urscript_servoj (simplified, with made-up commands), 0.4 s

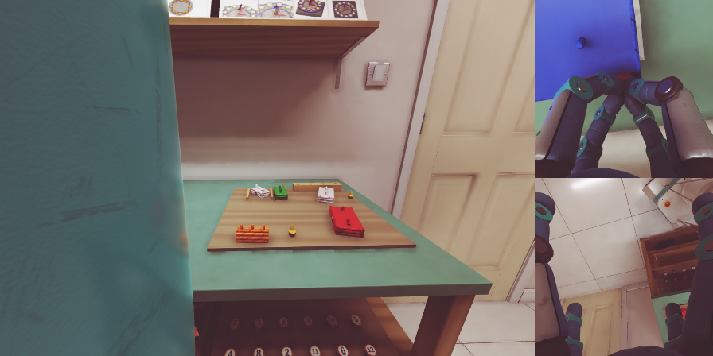R joints 20 146 6 99 -30 102 106, 273 -391 1246, 0 0 -100, 0 100 0, 126, tips 0 -73 123, 72 0 123, 0 72 123, -72 0 123. L joints 107 134 -134 43 114 -82 -72, -16 848 930, 0 -1 -100, -100 -8 0, 3, tips 0 8 122, 9 0 122, 0 -8 122, -9 0 122. Torso joints 396. Base. Head 60 16. Camera 124 79 1036, 49 83 -27, 86 -51 0
right: servoj([0.3576, 2.5522, 0.1024, 1.7346, -0.5210, 1.7845, 1.8571])
right: rq_move(0)
right: set_thumb([0.000, -0.073, 0.123])
right: set_index([0.072, 0.000, 0.123])
right: set_middle([0.000, 0.072, 0.123])
right: set_ring([-0.072, 0.000, 0.123])
left: servoj([1.8724, 2.3335, -2.3439, 0.7436, 1.9867, -1.4275, -1.2519])
left: rq_move(249)
left: set_thumb([0.000, 0.008, 0.122])
left: set_index([0.009, 0.000, 0.122])
left: set_middle([0.000, -0.008, 0.122])
left: set_ring([-0.009, 0.000, 0.122])
set_torso([0.396])
set_base([0.000, 0.000, 0.0000])
set_head([1.0385, 0.2782])

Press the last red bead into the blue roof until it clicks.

right: servoj([0.3590, 2.5505, 0.1009, 1.7347, -0.5222, 1.7849, 1.8566])
left: servoj([1.7934, 2.3494, -2.2516, 0.8008, 1.9787, -1.4421, -1.2083])
left: rq_move(255)
left: set_thumb([0.000, 0.011, 0.122])
left: set_index([0.009, 0.000, 0.121])
left: set_middle([0.000, -0.008, 0.121])
left: set_ring([-0.010, 0.000, 0.121])
set_head([1.0375, 0.2786])
